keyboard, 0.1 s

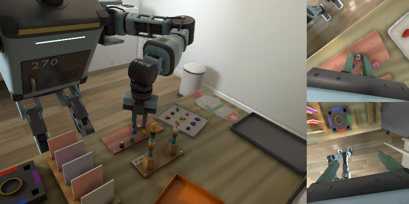R -455 234 370, 0 100 0, -74 0 -67, 110. L -6 486 589, 0 100 0, 99 0 -12, 23. Base. Camera 507, 5 55 84, 100 -9 0

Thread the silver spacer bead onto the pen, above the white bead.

L> x11
